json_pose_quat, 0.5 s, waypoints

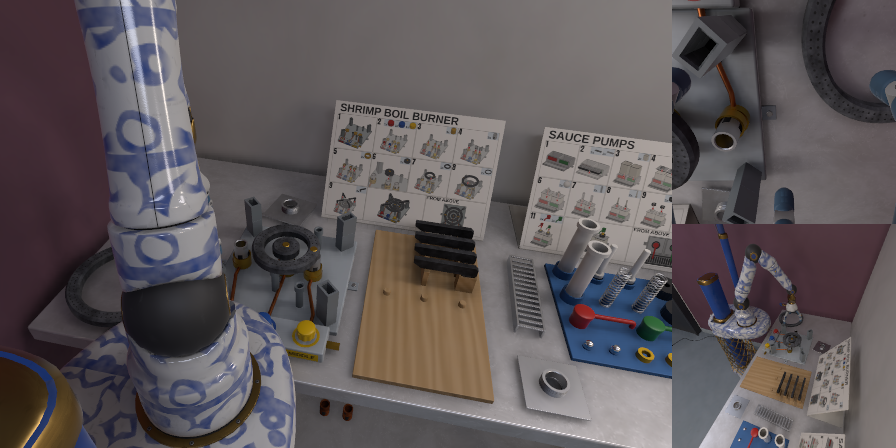R 381 165 142, 0 0 -100, 51 86 0, 134, tips 0 -78 147, 64 36 148, -63 37 148. Base. Camera -219 -205 701, 77 11 -62, 19 -98 6
{"arm": {"position": [0.381, 0.165, 0.142], "rotation": [0.003, 0.262, 0.965, -0.001], "gripper": 0.134, "thumb": [0.000, -0.078, 0.147], "index": [0.064, 0.036, 0.148], "middle": [-0.063, 0.037, 0.148]}, "base": [0.000, 0.000, 0.000]}

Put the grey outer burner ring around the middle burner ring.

{"arm": {"position": [0.339, 0.290, 0.104], "rotation": [0.001, 0.190, 0.982, -0.002], "gripper": 0.136, "thumb": [0.000, -0.076, 0.147], "index": [0.066, 0.038, 0.147], "middle": [-0.066, 0.038, 0.147]}}
